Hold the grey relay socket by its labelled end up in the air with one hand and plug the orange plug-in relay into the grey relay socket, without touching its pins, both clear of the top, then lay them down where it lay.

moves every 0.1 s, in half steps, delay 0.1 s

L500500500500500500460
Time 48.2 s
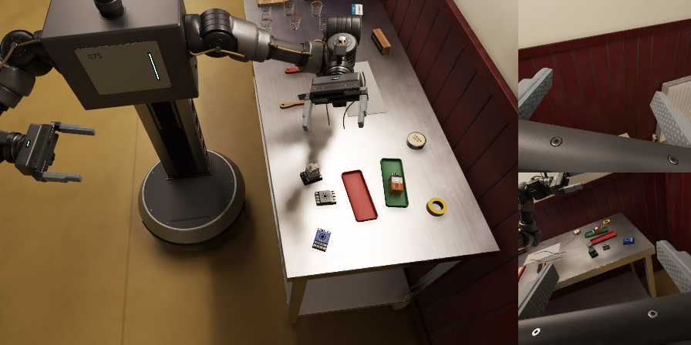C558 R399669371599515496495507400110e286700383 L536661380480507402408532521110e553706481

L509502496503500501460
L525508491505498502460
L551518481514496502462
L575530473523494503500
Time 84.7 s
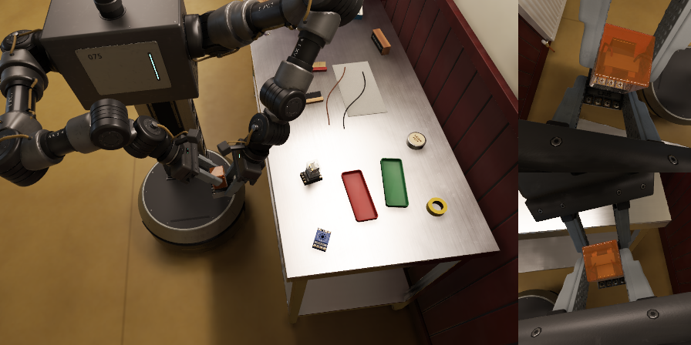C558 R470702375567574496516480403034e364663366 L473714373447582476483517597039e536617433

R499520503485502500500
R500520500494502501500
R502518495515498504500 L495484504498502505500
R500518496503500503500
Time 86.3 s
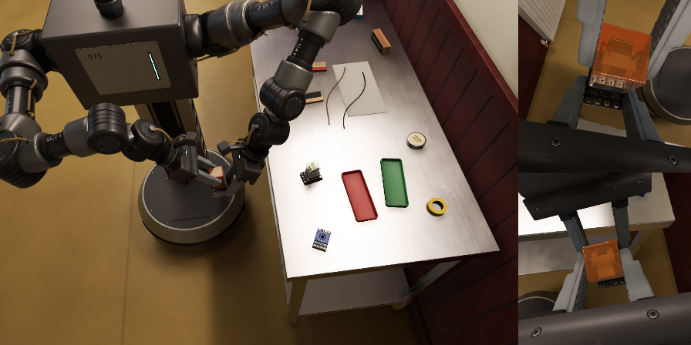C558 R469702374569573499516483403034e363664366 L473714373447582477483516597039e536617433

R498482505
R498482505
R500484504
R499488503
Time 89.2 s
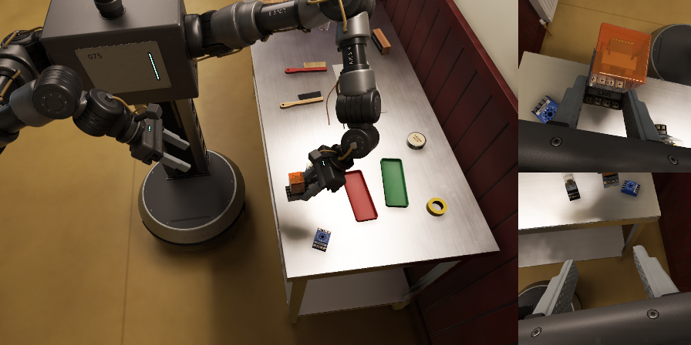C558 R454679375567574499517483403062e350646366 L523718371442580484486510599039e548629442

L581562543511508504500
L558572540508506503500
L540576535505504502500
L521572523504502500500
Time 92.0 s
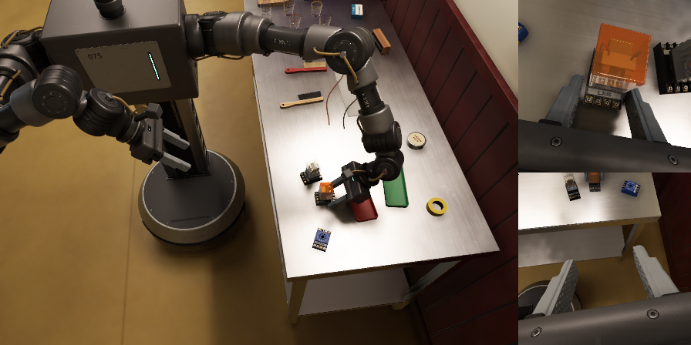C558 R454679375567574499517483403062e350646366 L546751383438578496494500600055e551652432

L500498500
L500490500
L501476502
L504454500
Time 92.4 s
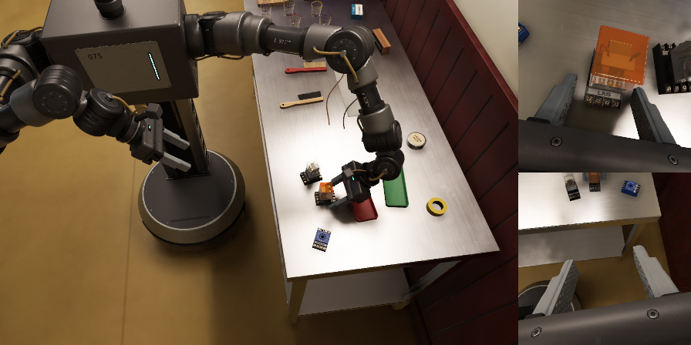C558 R454679375567574499517483403062e350646366 L546750383438578496494500600060e551652432

L509432500
L518418501
L525412502
L528422503
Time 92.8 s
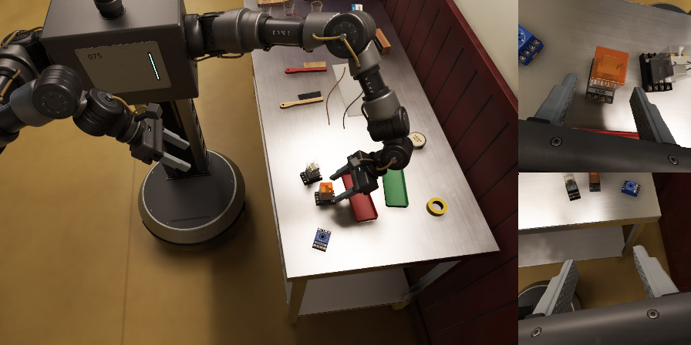C558 R454679375567574499517483403062e350646366 L549736384438578496493500600060e551643435

L523436503
L519454503501500502500
L512468501
L505484502
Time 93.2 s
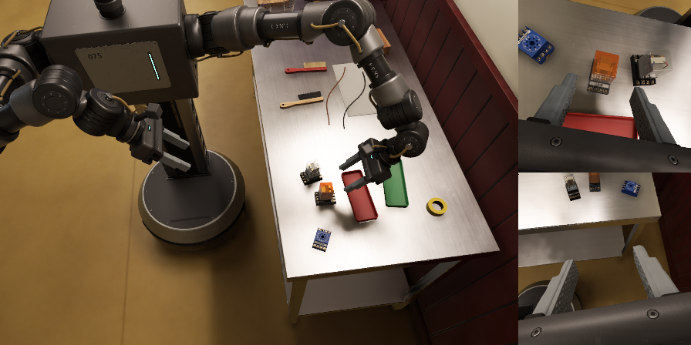C558 R454679375567574499517483403062e350646366 L553724384438578496493500600060e549637437

hold
hold
hold
hold
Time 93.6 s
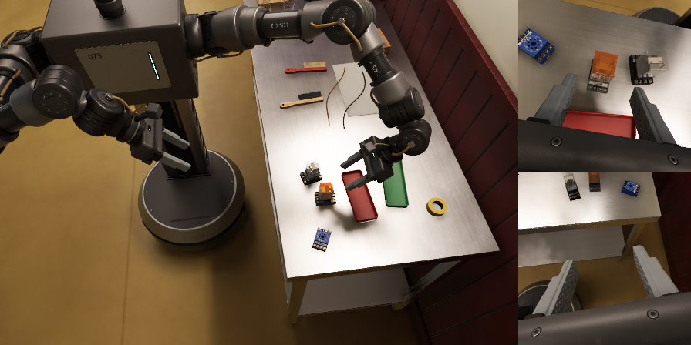C558 R454679375567574499517483403062e350646366 L554723384437578496493500600060e549636437

hold
hold
hold
hold
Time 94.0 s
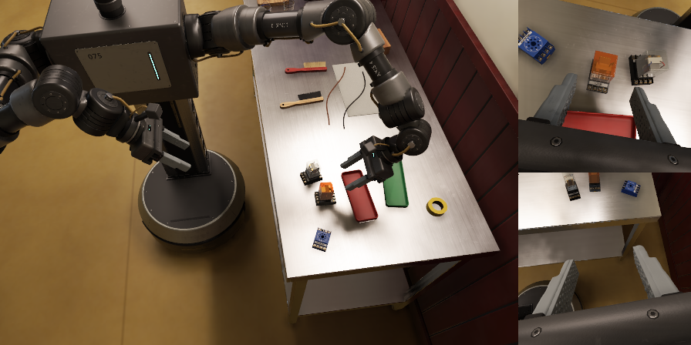C558 R454679375567574499517483403062e350646366 L554723384437578496493500600060e549636437

hold
hold
hold
hold
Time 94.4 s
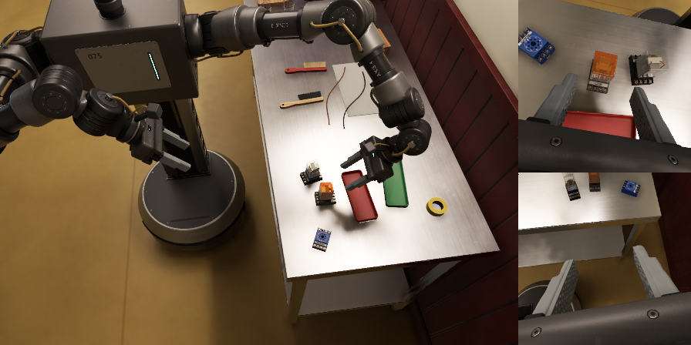C558 R454679375567574499517483403062e350646366 L554723384437578496493500600060e549636437

done
